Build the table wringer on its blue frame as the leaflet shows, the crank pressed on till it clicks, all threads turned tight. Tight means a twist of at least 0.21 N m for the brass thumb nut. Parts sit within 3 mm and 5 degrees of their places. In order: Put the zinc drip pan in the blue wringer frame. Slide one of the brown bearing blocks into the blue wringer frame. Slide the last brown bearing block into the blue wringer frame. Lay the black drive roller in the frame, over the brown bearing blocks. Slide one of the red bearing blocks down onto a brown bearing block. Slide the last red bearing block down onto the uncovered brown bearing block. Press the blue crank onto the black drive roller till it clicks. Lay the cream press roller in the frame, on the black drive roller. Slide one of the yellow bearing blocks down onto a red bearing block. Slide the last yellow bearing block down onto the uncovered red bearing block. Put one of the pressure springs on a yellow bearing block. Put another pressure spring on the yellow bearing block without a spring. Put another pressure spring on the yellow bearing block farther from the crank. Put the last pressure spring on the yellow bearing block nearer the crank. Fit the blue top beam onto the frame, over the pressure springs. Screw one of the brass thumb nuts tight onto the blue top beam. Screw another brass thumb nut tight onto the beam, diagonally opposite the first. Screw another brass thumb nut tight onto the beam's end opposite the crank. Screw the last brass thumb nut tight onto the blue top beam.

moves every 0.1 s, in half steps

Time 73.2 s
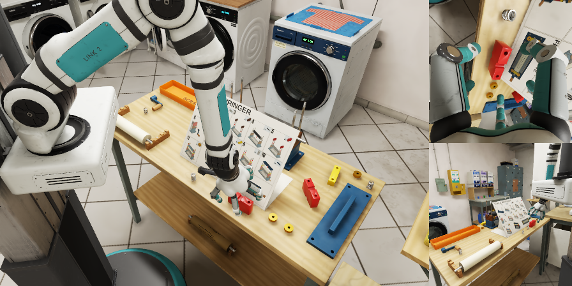C542 R518696411523593527594471520115t500434646i562480647m539553647r462553647l437480647e479539393

R496544498
R498548499
R498542499
R498528499501500498500
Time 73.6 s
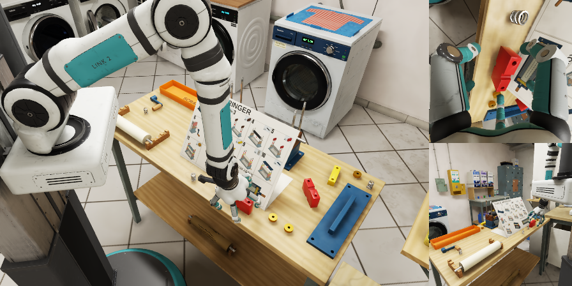C542 R517705411523593527594471520115t500434646i562480647m539553647r462553647l437480647e485547393

R497514497
R497504497
hold
hold
Ri488504500r506492500
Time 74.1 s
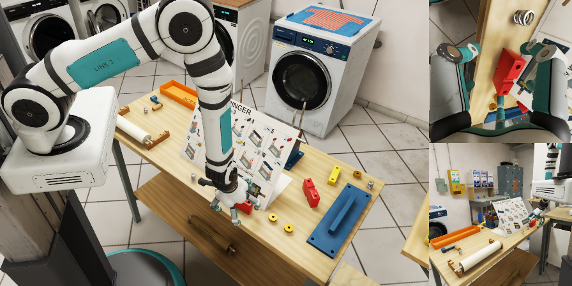C542 R517708411523593528593471520115t500434646i562480647m539553647r462553647l437480647e486549393

Ri488504501r508489501
Ri489503501
Ri490503501r506492501
Ri490503501r506492501
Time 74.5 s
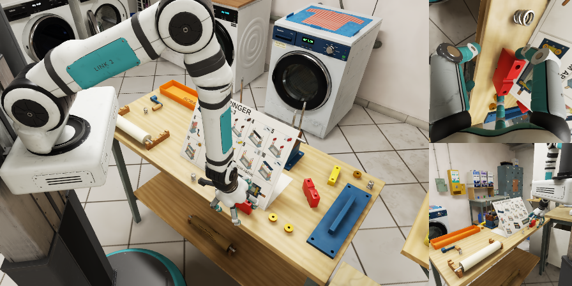C542 R517708411523593528593471520108t500434646i551483648m539553647r468544648l437480647e486549393

Ri490503500r507491500
Ri490504500
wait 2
R498482499
R498464499
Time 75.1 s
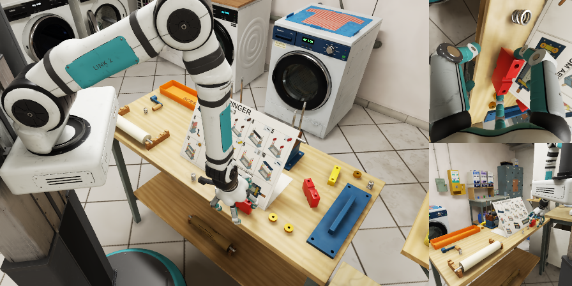C542 R517707411523593528594471520107t500434646i550482649m539553647r468542649l437480647e485548393

R500444500500498500500
R504432502502496501500
R504438502
R506454500502498501500
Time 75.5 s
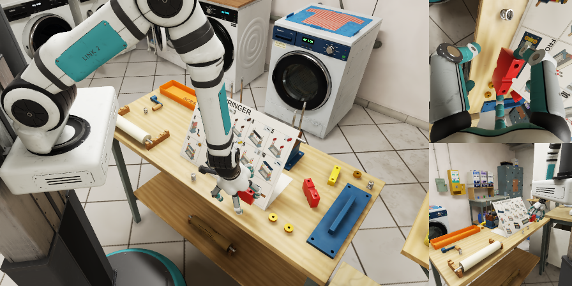C542 R518693412523593529593471521107t500434646i550482649m539553647r467542649l437480647e478537392

R506462502502496501500
R507464503504496500500
R507464503504496500500
R508464501503494499500
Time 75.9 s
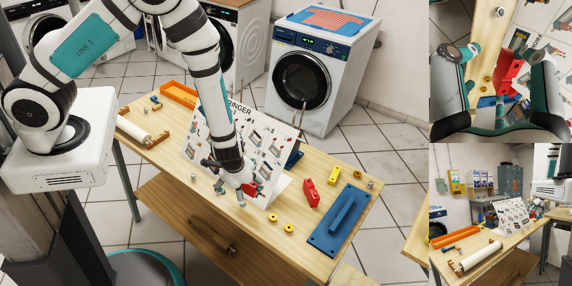C542 R520686412522593531593471523107t500434646i550482650m539553647r467542649l437480647e474532392

R509464504503494499500
R509464504504496502500
R511458505504494502500
R514446508504494500500
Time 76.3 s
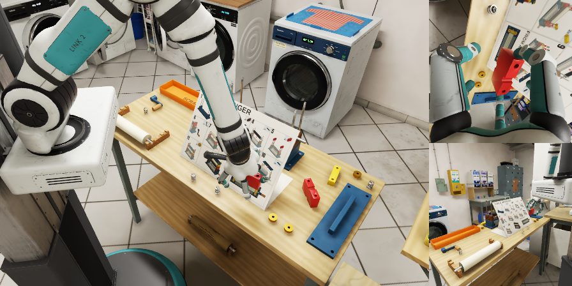C542 R523677414520592534592470527107t500434646i550482650m539553647r467542649l437480647e470527391

R516428519504494500500
R517414533504496502500
R515404554501504503500
R511404569499510502500
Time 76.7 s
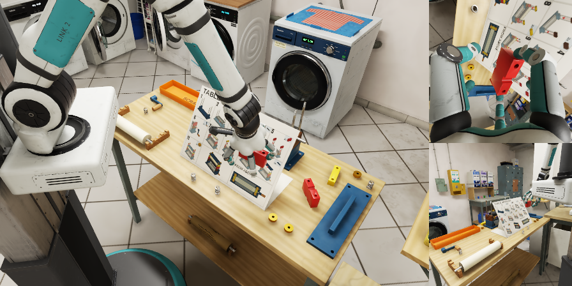C542 R527658423519592535592471526107t500434646i550482650m539553647r467542649l437480647e459518394

R504416575497514503500
R499434571497518503500
R498452558497518501500
R497466544497514501500
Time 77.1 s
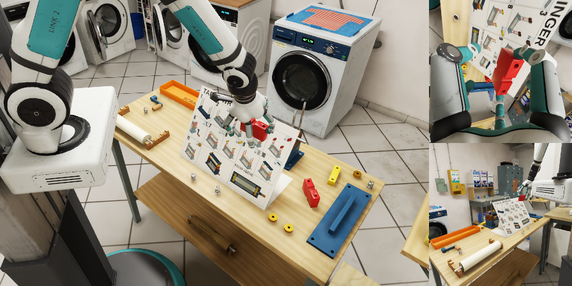C542 R527645438522593530595473516107t500434646i550482650m539553647r467542649l437480647e449511400

R496474537497512501500
R494476536497512501500
R492478536497512501500
R492478536496512500500
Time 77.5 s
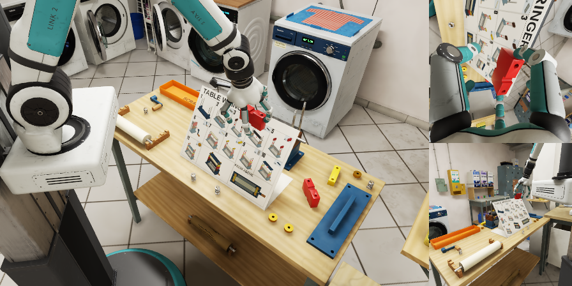C542 R526641445523594526596474509107t500434646i550482650m539553647r467542649l437480647e445510404

R494478536496512500500
R494480536497514501500
R492482536498514499500
R492482536496514498500
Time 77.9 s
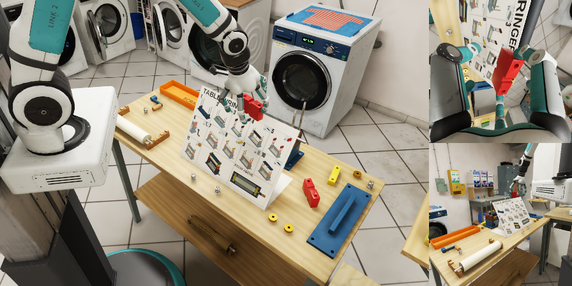C542 R525637454526595520597474500107t500434646i550482650m539553647r467542649l437480647e442509407

R493480538496514500500
R492480540496514500500
R492480542496516498500
R490480546498518499500
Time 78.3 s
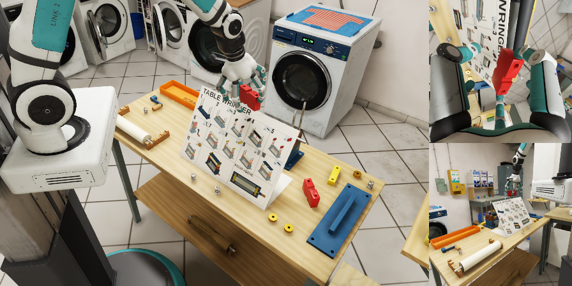C542 R524633464528595513596473489107t500434646i550482650m539553647r467542649l437480647e440509411

R491478555498524499500
R489478565496530498500
R488478584496538498500
R486478598496546498500
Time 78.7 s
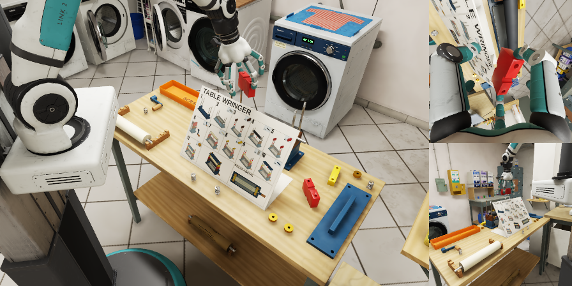C542 R522629480530595503590472467107t500434646i550482650m539553647r467542649l437480647e440512419

R487486607499556497500
R487498611502566496500
R487512611504576495500
R488524610505582493500
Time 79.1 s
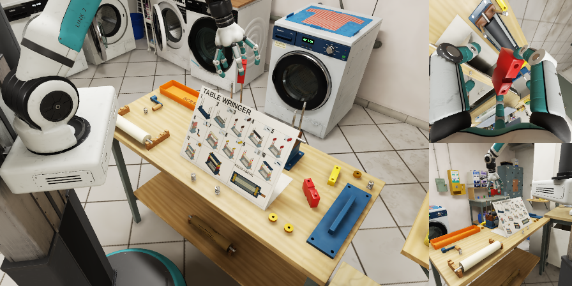C542 R520630504530594487561470426107t500434646i550482650m539553647r467541649l437480647e444523437

R491530598506578491500
R492532583506568491500
R494530558506550491500
R496528531504526495500
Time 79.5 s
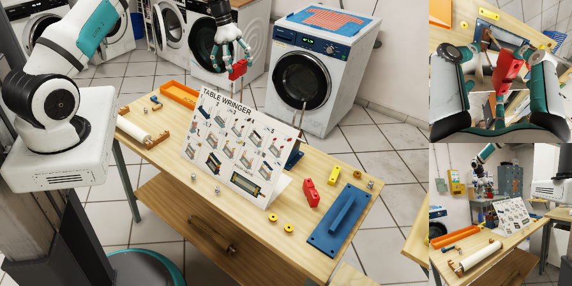C542 R518637520527593477523470407107t500434646i550482650m539553647r467541649l437480647e448543453

R498518510503510497500
R497506501
R498500499
R499498497500500500500
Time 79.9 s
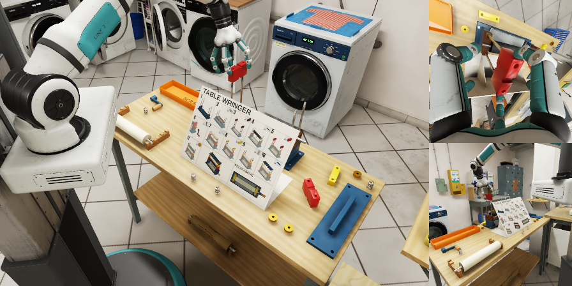C542 R518640522527593477518471406107t500434646i550482650m539553647r467541649l437480647e449546455

hold
hold
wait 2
R497494497
hold
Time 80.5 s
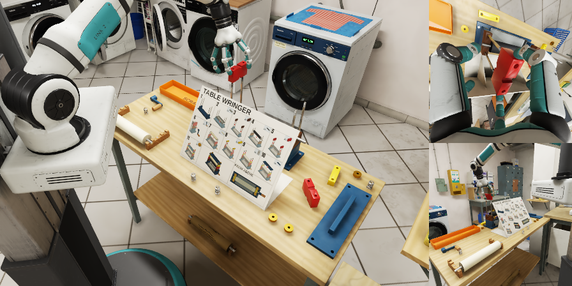C542 R518640522527593476518471406107t500434646i550482650m539553647r467541649l437480647e449546455

hold
hold
R498504495
R496510494
R497512497
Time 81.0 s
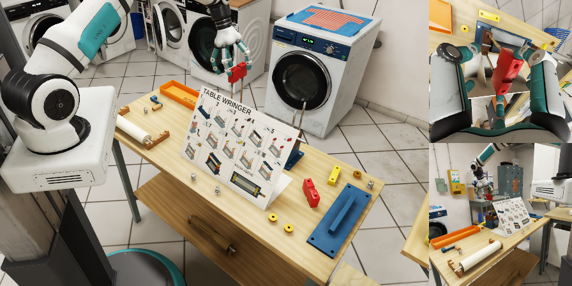C542 R518641521527593476518471406107t500434646i550482650m539553647r467541649l437480647e449546455

R497510497499502497500
R497512497
R497512497500500500500
hold
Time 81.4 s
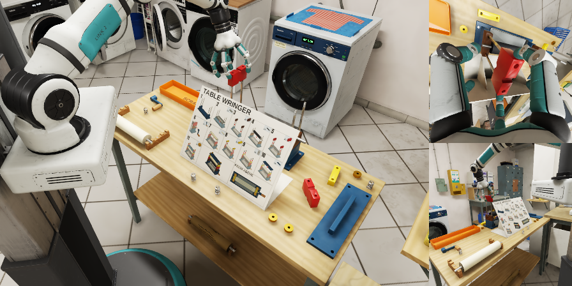C542 R518645521528593476517470406107t500434646i550482650m539553647r467541649l437480647e449548456

hold
hold
R498502499
R498508499
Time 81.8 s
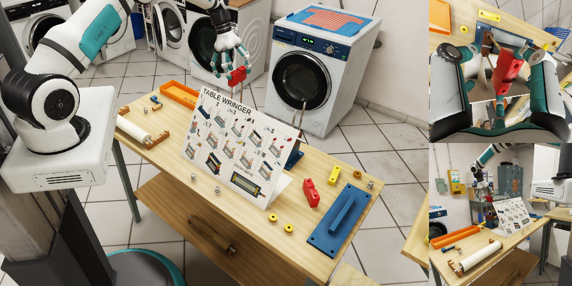C542 R518645521527593476517470406107t500434646i550482650m539553647r467541649l437480647e449548456

R498510499
R498510499
R497510497
R497510497
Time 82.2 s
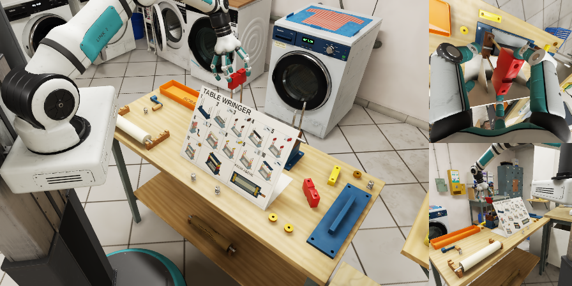C542 R518648522527593476517470406107t500434646i550482650m539553647r467541649l437480647e450550457

R497506497
hold
hold
hold
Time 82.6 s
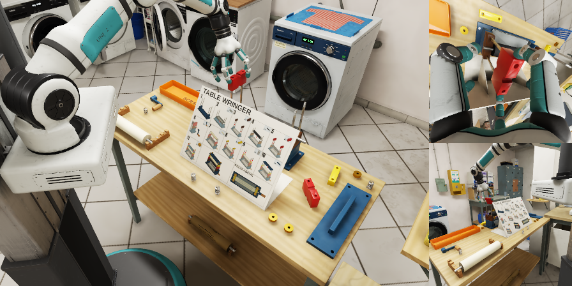C542 R518649521527593476518470406107t500434646i550482650m539553647r467541649l437480647e450551457

R499514497
R498534499
R496552498
R496562498
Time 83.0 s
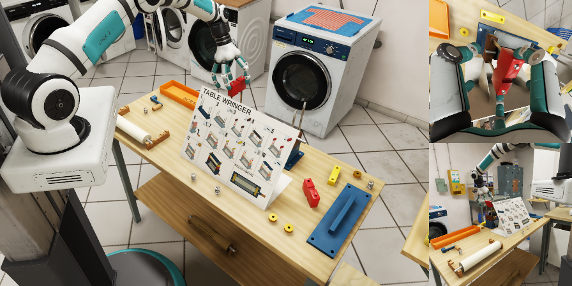C542 R518657522527593476517470406107t500434646i550482650m539553647r467541649l437480647e451555459

R497570497
R499568497
R499560497
R497552497
